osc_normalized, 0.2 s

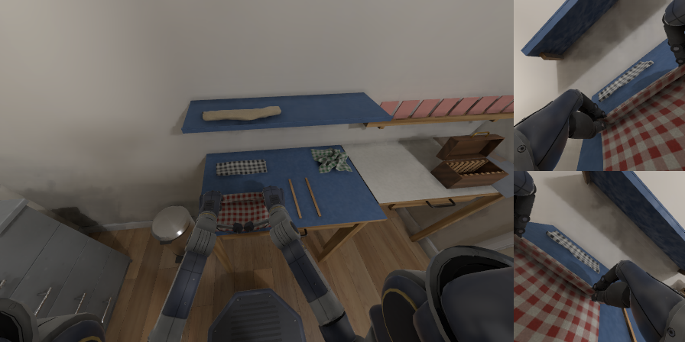R 491 -87 833, 51 0 -86, 86 3 51, 0, tips 15 41 126, 25 49 125, 9 51 127, -10 43 56, -22 42 51. L 491 109 833, 51 -1 -86, -86 3 -51, 0, tips 15 -43 125, 24 -52 126, 4 -49 126, -10 -43 56, -22 -42 51. Base. Head -6 49. Camera 109 -8 1443, 66 -7 -75, -10 -100 0

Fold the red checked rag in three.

[-0.013, 0.002, -0.036, -0.001, -0.026, 0.002, 1.00, 0.000, 0.000, 0.000, 0.000, 0.000, 0.000, 0.000, 0.000, 0.000, 0.000, 0.000, 0.000, 0.000, 0.000, 0.000, -0.010, -0.002, -0.034, -0.007, -0.019, 0.000, 1.00, 0.000, 0.000, 0.000, 0.000, 0.000, 0.000, 0.000, 0.000, 0.000, 0.000, 0.000, 0.000, 0.000, 0.000, 0.000, 0.000, 0.000, 0.000, 0.000, 0.000]
